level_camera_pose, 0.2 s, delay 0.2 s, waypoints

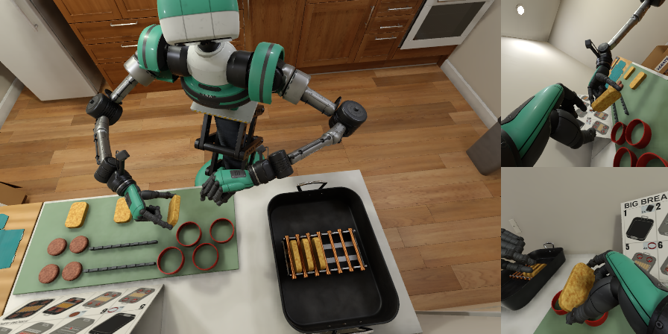R -258 681 255, 83 55 -1, 11 -20 -97, 65, tips 15 -7 124, 14 101 125, 6 45 64, -10 43 56, -22 42 51. L -126 636 271, -55 72 -43, 80 59 -4, 21, tips 15 -22 124, 15 -72 126, 6 -43 74, -10 -40 66, -21 -40 59. Base. Camera 846, -2 86 51, 100 2 0
R436670314583555499511480403065t500500500i500500500m500500500r500500500l500500500 L468659318445572457580559496021t500500500i500500500m500500500r500500500l500500500 B500500500

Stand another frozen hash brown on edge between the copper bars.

R440669313587549498510479403050t500510502i501489502r500499500 L453657321442568456578563494021i500501500r500500499l500500499
